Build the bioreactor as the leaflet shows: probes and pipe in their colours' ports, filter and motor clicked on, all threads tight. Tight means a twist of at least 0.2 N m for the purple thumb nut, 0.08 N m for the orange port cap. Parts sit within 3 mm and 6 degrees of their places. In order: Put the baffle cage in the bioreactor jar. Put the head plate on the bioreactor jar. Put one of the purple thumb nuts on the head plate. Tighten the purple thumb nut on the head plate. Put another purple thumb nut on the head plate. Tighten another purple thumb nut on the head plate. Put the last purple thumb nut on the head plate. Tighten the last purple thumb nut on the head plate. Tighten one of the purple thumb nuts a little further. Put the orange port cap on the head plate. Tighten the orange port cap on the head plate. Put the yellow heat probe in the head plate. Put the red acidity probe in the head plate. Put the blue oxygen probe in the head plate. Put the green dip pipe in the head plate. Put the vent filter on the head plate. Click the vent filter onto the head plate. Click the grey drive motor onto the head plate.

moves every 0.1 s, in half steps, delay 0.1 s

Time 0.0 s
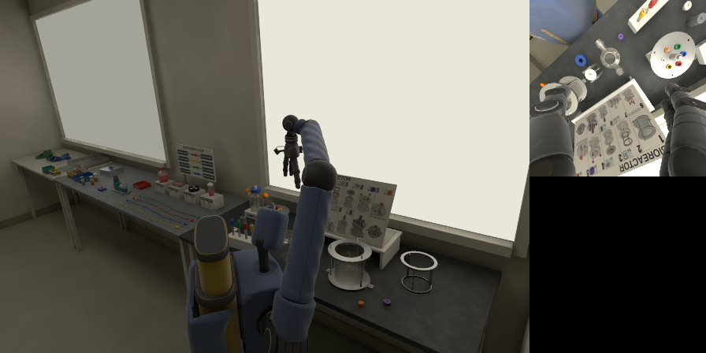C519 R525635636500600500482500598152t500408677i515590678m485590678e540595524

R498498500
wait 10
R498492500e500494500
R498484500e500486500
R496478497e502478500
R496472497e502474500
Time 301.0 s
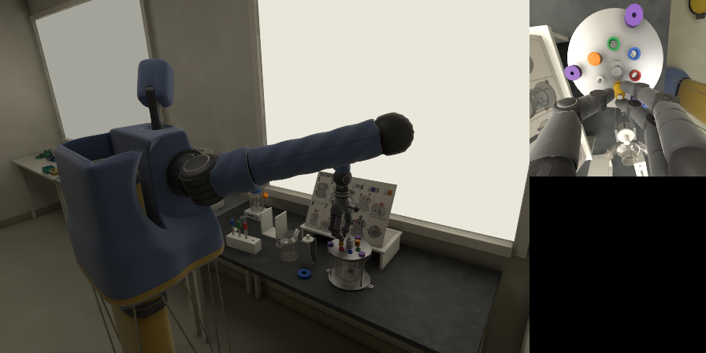C519 R572684583498600497423497436003t500485676i515514678m485506677e584552488

Rt500503499i500496499m500499500
Rt500499500i500501500m500501500
Rt500498500i500502500m500502500
Rt500496500i500503500m500504500
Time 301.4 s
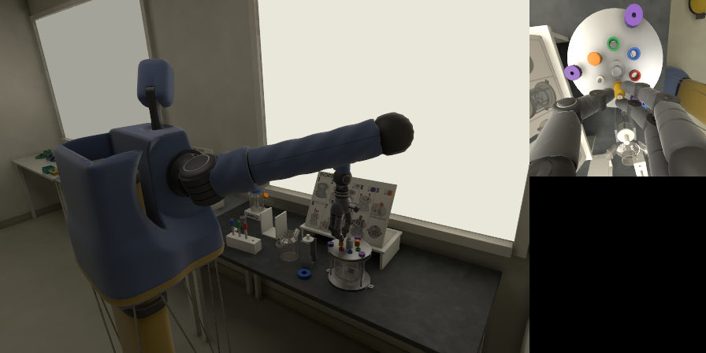C519 R572684583498600497423497436005t500483676i515516679m485507677e584552488

Rt500496500i500503499m500505500
Rm500505500
Rt500499500m500503500
R498494502t500502500m500501500
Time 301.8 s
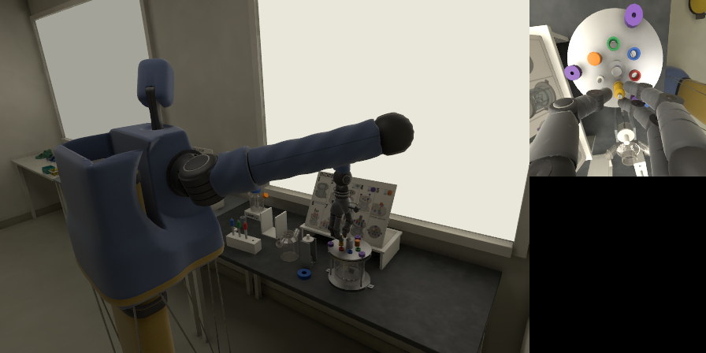C519 R572684583498600497423497436014t500479676i515519678m485512677e584552488

R496478499
R491460503
R476444513500498500500m500502500
R457438528500494500500t500499500m500506500
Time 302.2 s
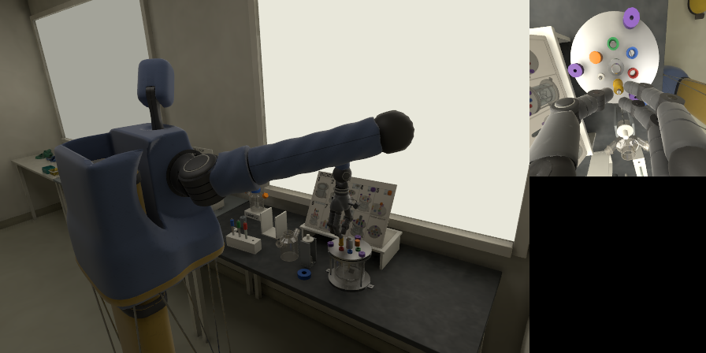C519 R571679583498600497423497436012t500481676i515519678m485512677e583550488

R431450544500492500500e495470546
R413472556500492500500m500505501e498478566
R404484562500492500500t500499501e498484581
R404490562500492500500e498490583
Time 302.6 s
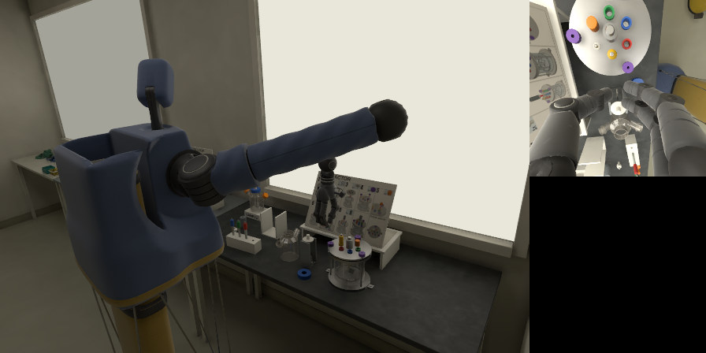C519 R556670593499600497427497432016t500480676i515519678m485518678e582544497

R404492560502490500500e493494586
R404496560502490500500e491494588
R404498560502492500500e488498593
R404500560502492500500e483500597
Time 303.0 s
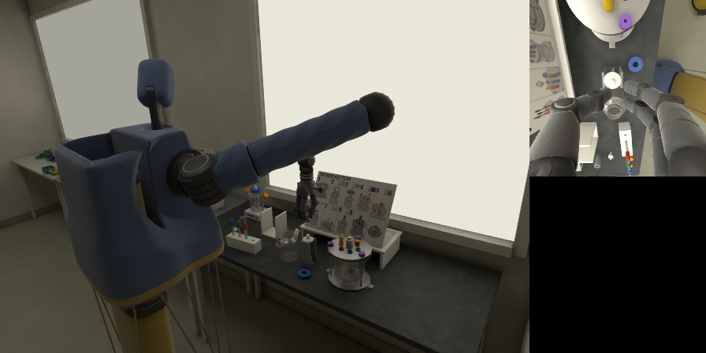C519 R533669608500600498432498427017t500480677i515519678m485519678e579540523

R404500562502490500500
R404502560502490500500
R404504560502492502500e473508595
R406506561502492502500e467506596
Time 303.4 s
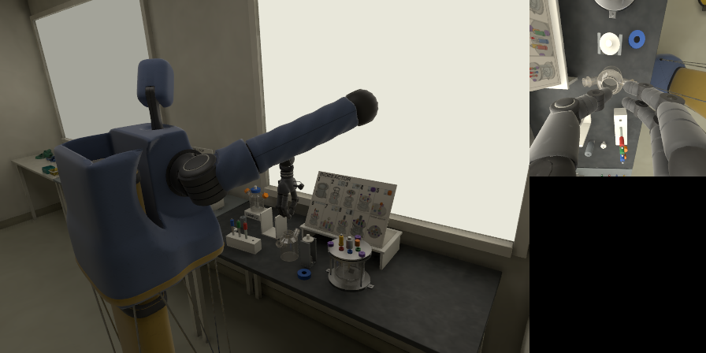C519 R515670619500600498437499422017t500480677i515519678m485519678e575540540

R406506561502490500500
R406508559502490500500
R404512558502492500500
R406512561502492500500e449514595
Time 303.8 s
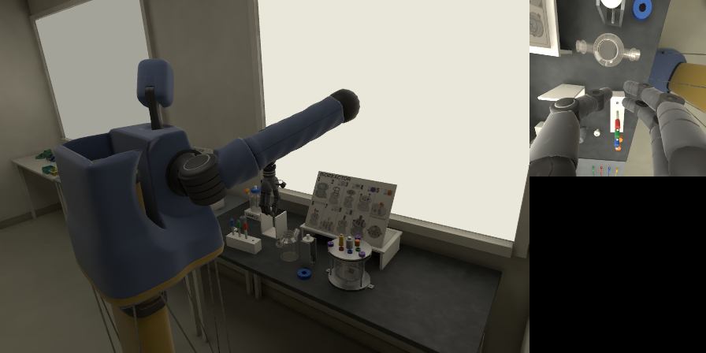C519 R495672632500600499442499418017t500480677i515519678m485519678e566541562

R406514559502490500500e445514593
R406516557502492500500e444520589
R413520552502492500500e448524579
R426520547502492500500e451524567
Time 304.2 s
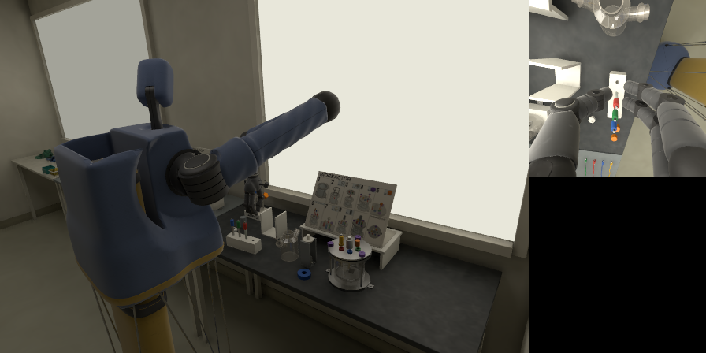C519 R473677646501600499448500414017t500480677i515519678m485519678e550545588

R437522539502494500500e459522555
R451524531502496500500
R466524521502496500500
R478522511
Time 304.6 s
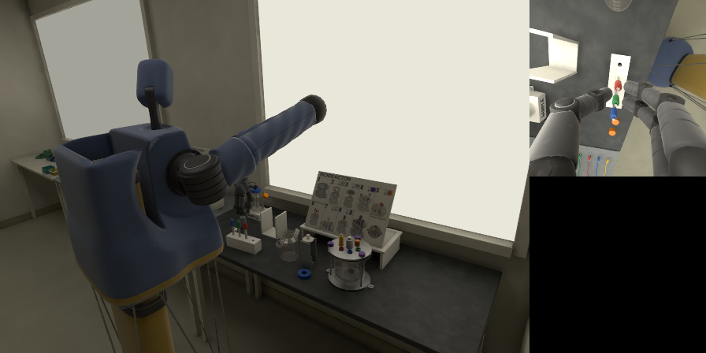C519 R463682653501600500451500413017t500480677i515519678m485519678e543548597

R489512504
hold
hold
hold
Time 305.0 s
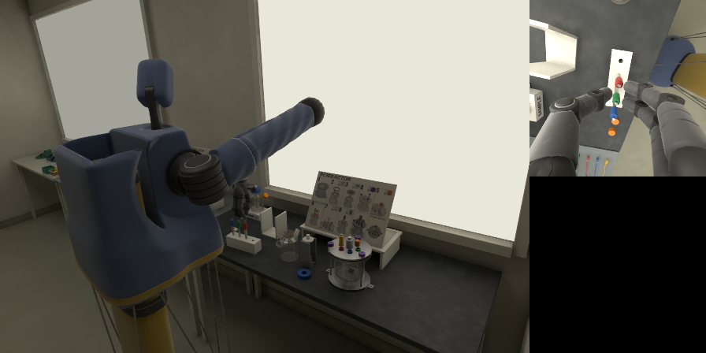C519 R461684654500600500452500412017t500480677i515519678m485519678e541551600

R496518499t500496500i500504500m500504500
R496538499
R498548500
R498544500
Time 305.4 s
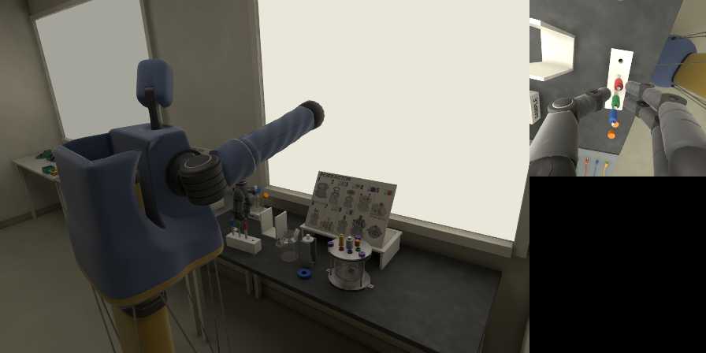C519 R461691654500600500452500412024t500476677i515522678m485522678e542556601

R496536499
R496522499
R496512499
hold
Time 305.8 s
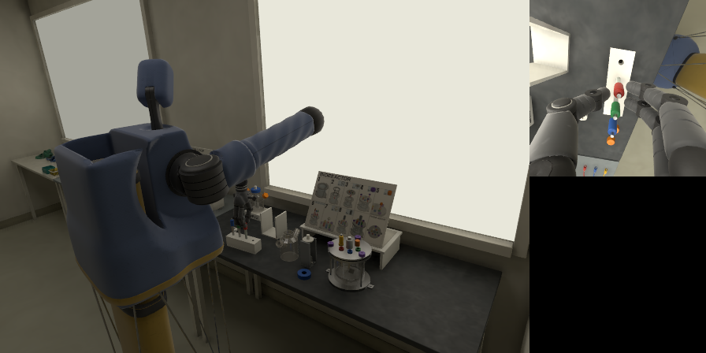C519 R461696653500600500452500412024t500476677i515523678m485522678e541560602

R498498500
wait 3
Rt500506500i500496500m500495500
hold
Rt500506500i500496500m500495500
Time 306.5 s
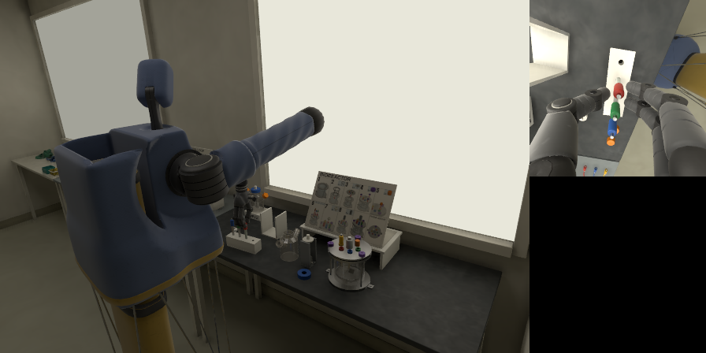C519 R461697653500600500452500412023t500477677i515522678m485522678e542561602

Rt500506500i500496500m500495500
Rt500506500i500496500m500495500
Rt500506500i500496500m500495500
Rt500500499i500501500m500495500
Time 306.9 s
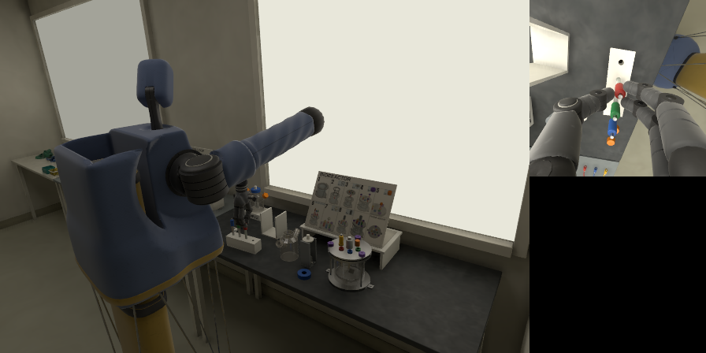C519 R461697653500600500452500412010t500484677i515518678m485516678e542561602

Rm500494500
Rm500494500
Rt500504499i500498499m500498499
Rt500510497i500493498m500495497
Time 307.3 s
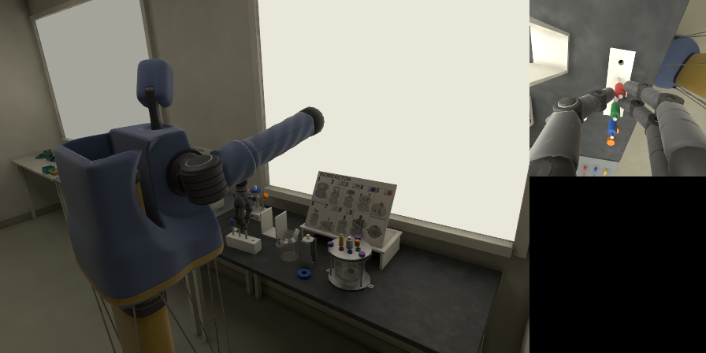C519 R461697653500600500452500412008t500484677i515519678m485510679e542561602

Rt500514494i500489496m500492495
R498486500t500512495
R498466500t500509497i500490497m500497499
R496440499t500508497i500489497m500501501e502456488
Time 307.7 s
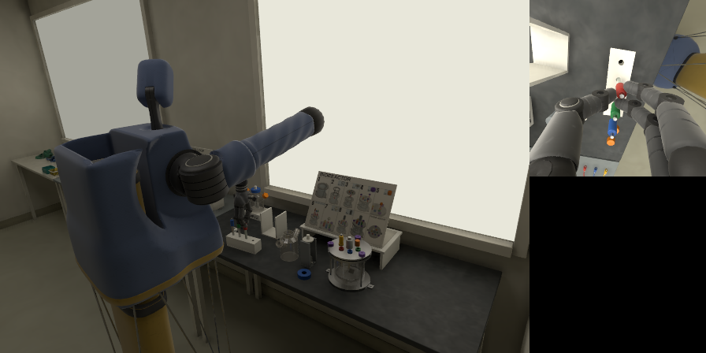C519 R461696653500600500452500412001t500488676i515519678m485505675e542560602

R496416499i500489496m500502501e501436482
R514408488500510500500t500509496i500487496
R544420464498522500500t500510495i500486495m500499500
R569436446498530500500t500511495i500485495
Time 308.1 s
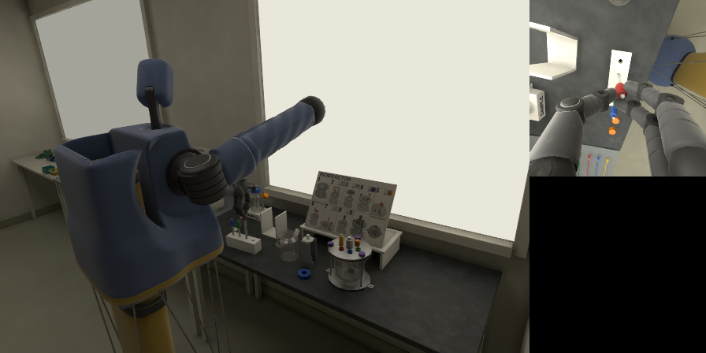C519 R462680652500600501449501414001t500488676i515519678m485505676e543548597

R580448439500534502500t500512495i500484494
R585456436498534502500m500498500e568474397
R583458436498534500500i500483494
R581460435498534500500
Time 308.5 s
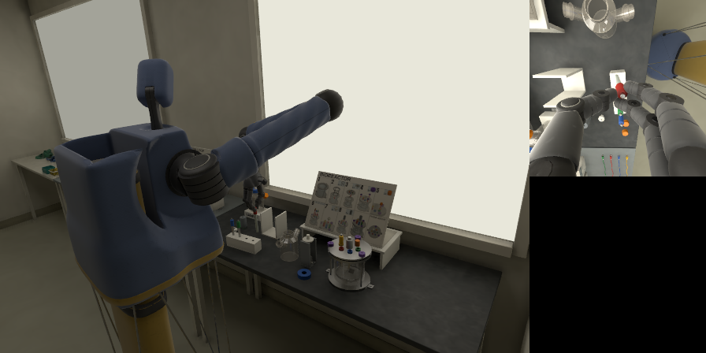C519 R479668640499600500430500428001t500489676i515519678m485505676e557541577

R581464435498534500500
R583466434498534500500e547484388
R585468434498532500500e542484385
R585468434498532500500e536482380
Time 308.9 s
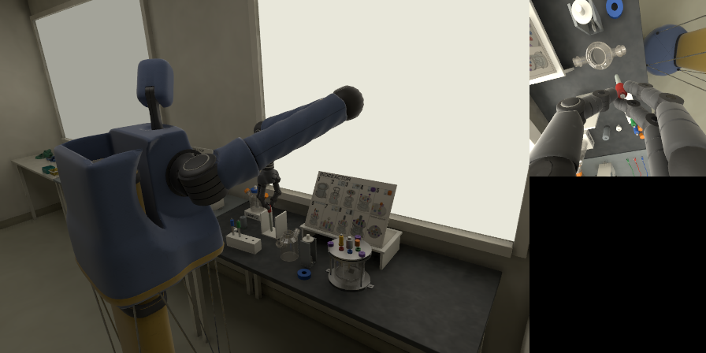C519 R498661626499600500414499448000t500489676i515519678m485504676e569537553

R585468436498534500500t500512494i500483493m500500499e520460384
R585468434498534500500e514460381
R583470434498532500500e516484381
R585472432498534500500e518502379
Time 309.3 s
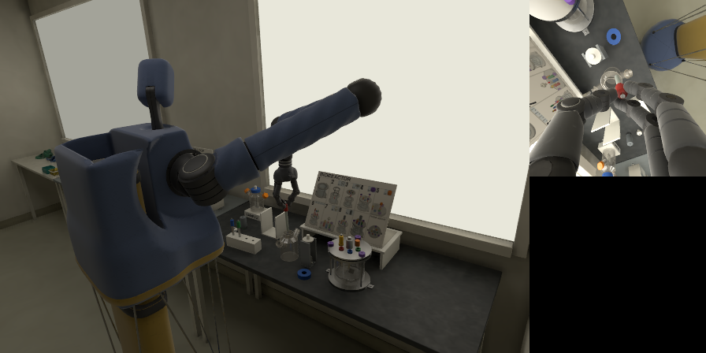C519 R517654612498600500404499471000t500489676i515519678m485504676e575530527

R587474432498534500500i500482493m500500501e514508383
R587476434498534500500e509512386
R585478434498534500500e505516387
R585478434500534498500e498510391
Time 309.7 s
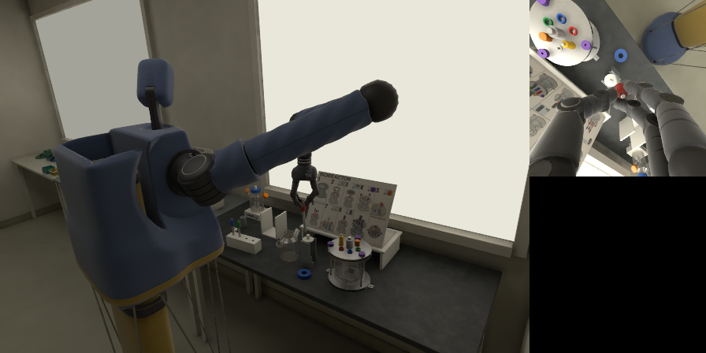C519 R537649597497600500400497496000t500489676i515519678m485505676e578531501

R583480434498532498500e489492401
R581484435498530500500e483488412
R576488441498530500500
R566494449498526498500
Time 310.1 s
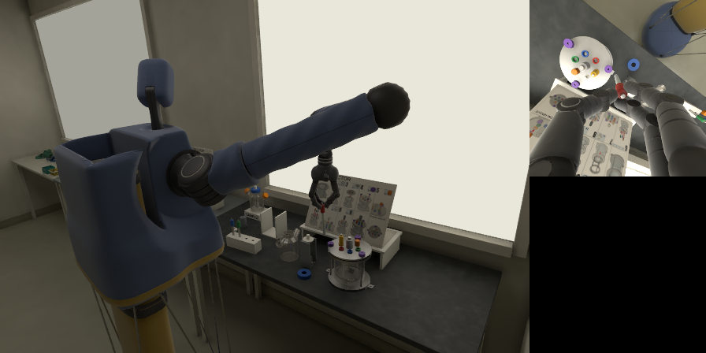C519 R556646583497600501402497520000t500489676i515519678m485505676e576531479

R555502458498520498500
R539508468500516498500m500501500
R523512481500512498500
R510512489498508498500e501508492
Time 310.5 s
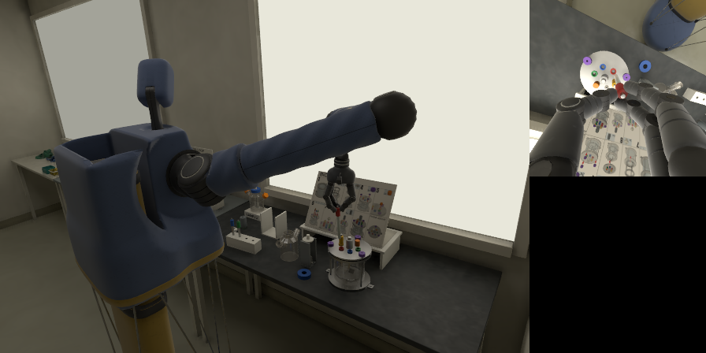C519 R569646573497600502407497536000t500489676i515519678m485505676e575536467

hold
Rt500508497i500485494m500503502
hold
hold
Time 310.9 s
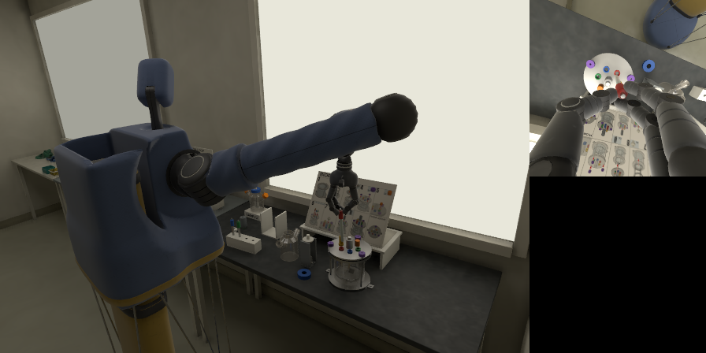C519 R570648572498600501408497540000t500489676i515519678m485505676e575536466

R500500500500500502500
R502504502499500504500
R502506502499500506500
R500506502
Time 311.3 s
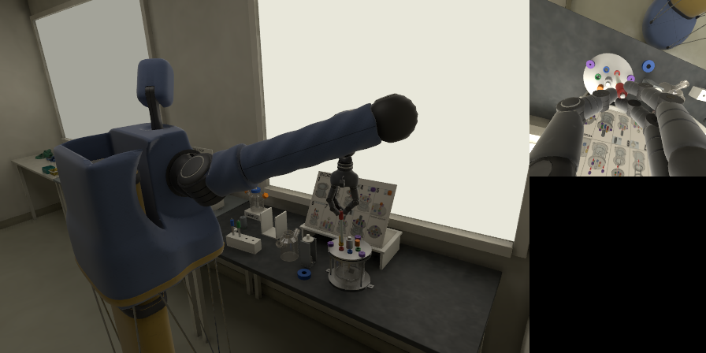C519 R571649572496600501408496539002t500489676i515519678m485506677e576537467

R498508500
R498508500
R498508500
R496508499
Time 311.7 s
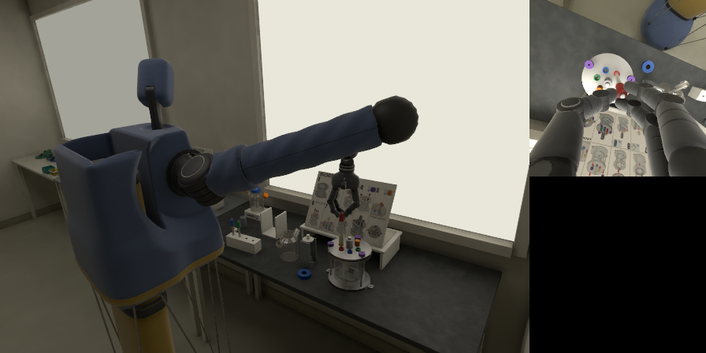C519 R571652572494600501408495539002t500489676i515519678m485506677e576538467

R496508499
R496508499
R498508502
R498508502
